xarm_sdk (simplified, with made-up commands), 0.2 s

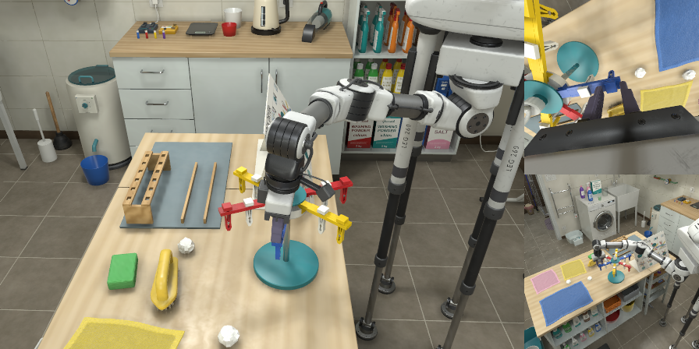R 831 -284 1111, -2 -8 -100, 96 27 -4, 30. Base. Camera 1483 10 1741, -74 -37 -57, -44 90 -1
arm.set_servo_cartesian([831.3, -283.8, 1111.3, -177.7, 4.1, 106.1])
arm.set_gripper_position(231)
base.move(0.0, 0.0, 0.0)

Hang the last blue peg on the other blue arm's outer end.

arm.set_servo_cartesian([830.5, -283.5, 1140.5, -177.7, 4.1, 106.1])
base.move(-0.1, 0.0, 0.0)
